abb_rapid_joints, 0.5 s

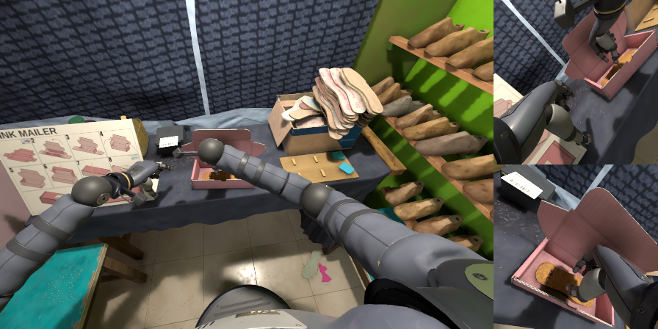R joints 48 5 -59 83 9 -90 66, 591 17 821, 0 0 -100, 98 -17 0, 14, tips 15 25 124, 15 64 125, 7 44 73, -10 41 65, -21 39 59. L joints 21 53 -34 113 45 -45 14, 540 212 847, 23 -14 -96, -84 46 -27, 61, tips 15 5 124, 15 -99 126, 6 -44 75, -10 -40 66, -21 -39 59. Torso joints 669. Base. Head -10 50. Camera 126 -13 1376, 63 -11 -77, -17 -98 0
T_ROB_R: MoveAbsJ [47.7,5.1,-59.3,83.2,9.1,-89.6,65.8], vmax, fine, tool0;
T_ROB_R: g_MoveTo 14.2;
T_ROB_R: Set_thumb [15.2,24.9,123.9];
T_ROB_R: Set_index [15.5,64.4,124.7];
T_ROB_R: Set_middle [6.6,43.8,73.2];
T_ROB_R: Set_ring [-9.9,40.7,64.8];
T_ROB_R: Set_little [-21.4,39.0,58.6];
T_ROB_L: MoveAbsJ [21.5,52.6,-33.9,112.8,44.8,-45.0,13.8], vmax, fine, tool0;
T_ROB_L: g_MoveTo 61.3;
T_ROB_L: Set_thumb [15.2,4.9,124.4];
T_ROB_L: Set_index [15.1,-98.8,125.6];
T_ROB_L: Set_middle [6.0,-43.9,74.7];
T_ROB_L: Set_ring [-9.7,-39.8,65.7];
T_ROB_L: Set_little [-21.3,-38.7,59.3];
Set_torso [669.3];
Set_base [0.0,0.0,0.0];
Set_head [-10.1,49.9];

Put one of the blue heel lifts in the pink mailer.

T_ROB_R: MoveAbsJ [48.0,6.3,-58.2,89.0,10.0,-94.9,65.3], vmax, fine, tool0;
T_ROB_R: g_MoveTo 15.7;
T_ROB_R: Set_thumb [15.2,25.5,123.8];
T_ROB_R: Set_index [14.9,67.8,125.1];
T_ROB_R: Set_middle [6.5,43.9,73.8];
T_ROB_R: Set_ring [-9.9,39.7,65.6];
T_ROB_R: Set_little [-21.3,39.3,59.6];
T_ROB_L: MoveAbsJ [21.5,52.5,-33.9,112.8,44.8,-45.0,13.8], vmax, fine, tool0;
T_ROB_L: g_MoveTo 61.0;
T_ROB_L: Set_thumb [14.7,4.6,124.4];
T_ROB_L: Set_index [15.1,-98.7,125.7];
T_ROB_L: Set_middle [6.0,-44.0,74.8];
T_ROB_L: Set_ring [-9.8,-39.8,65.7];
T_ROB_L: Set_little [-20.9,-38.7,59.9];
